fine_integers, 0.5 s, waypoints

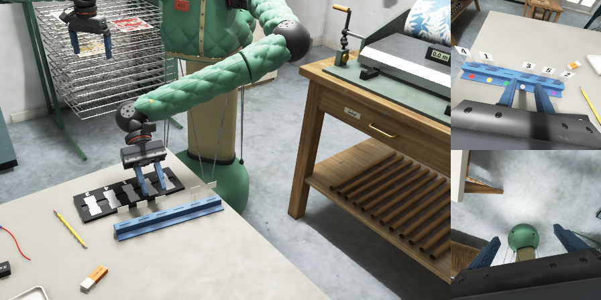R 616 -182 241, 0 0 -100, 0 -100 0, 110. L 1008 213 70, 60 56 -57, 67 -74 0, 36. Camera 1709 589 717, -80 -22 -56, -29 96 4
61583,-18191,24109,31414,-1,-31,11000,100845,21285,7001,-23495,-9095,-12259,3589

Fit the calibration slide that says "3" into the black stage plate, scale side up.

61523,-18207,24138,31405,-1,-14,11000,103652,23958,4365,-23613,-9156,-12138,3589
